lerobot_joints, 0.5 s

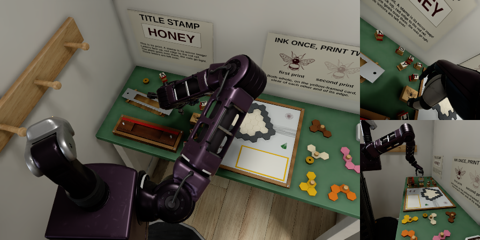R joints 121 34 -139 125 58 -69 126, 475 -159 113, 0 0 -100, 88 -48 0, 30, tips 13 9 105, 13 69 105, 5 36 63, -9 34 55, -18 33 50. Torso joints 674. Base. Camera -140 -249 980, 54 11 -84, 4 -99 -10
{"j1.pos": 121.0, "j2.pos": 33.9, "j3.pos": -138.5, "j4.pos": 124.9, "j5.pos": 58.4, "j6.pos": -69.2, "j7.pos": 126.1, "grip.pos": 38, "thumb_x.pos": 12.7, "thumb_y.pos": 9.4, "thumb_z.pos": 104.6, "index_x.pos": 12.7, "index_y.pos": 68.8, "index_z.pos": 105.3, "middle_x.pos": 5.3, "middle_y.pos": 36.1, "middle_z.pos": 62.6, "ring_x.pos": -8.5, "ring_y.pos": 33.7, "ring_z.pos": 55.5, "little_x.pos": -18.2, "little_y.pos": 33.0, "little_z.pos": 49.9, "t1.pos": 674.3, "forward.pos": 0.0, "left.pos": 0.0, "turn_left.pos": 0.0}

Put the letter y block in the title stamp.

{"j1.pos": 111.8, "j2.pos": 25.3, "j3.pos": -135.8, "j4.pos": 100.1, "j5.pos": 68.0, "j6.pos": -68.3, "j7.pos": 123.7, "grip.pos": 38, "thumb_x.pos": 12.9, "thumb_y.pos": 10.0, "thumb_z.pos": 104.6, "index_x.pos": 12.2, "index_y.pos": 68.9, "index_z.pos": 105.3, "middle_x.pos": 5.3, "middle_y.pos": 36.2, "middle_z.pos": 62.7, "ring_x.pos": -8.5, "ring_y.pos": 33.6, "ring_z.pos": 56.2, "little_x.pos": -17.7, "little_y.pos": 33.0, "little_z.pos": 50.6, "t1.pos": 674.6, "forward.pos": 0.0, "left.pos": 0.1, "turn_left.pos": 0.0}
